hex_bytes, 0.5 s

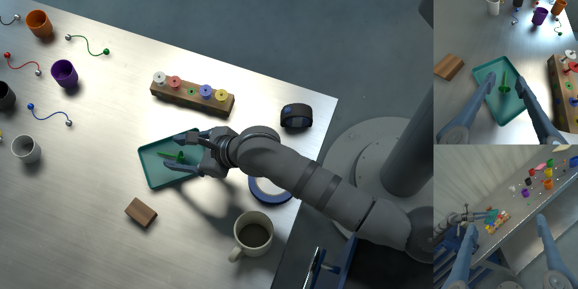R -55 963 938, -58 35 -74, -63 37 68, 124. L -169 1188 439, -72 65 25, 32 0 95, 43. Camera 2090, -6 93 36, 100 7 0

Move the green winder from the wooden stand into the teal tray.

8008008008008008000008EA7FD44E7FB3DB810A6B
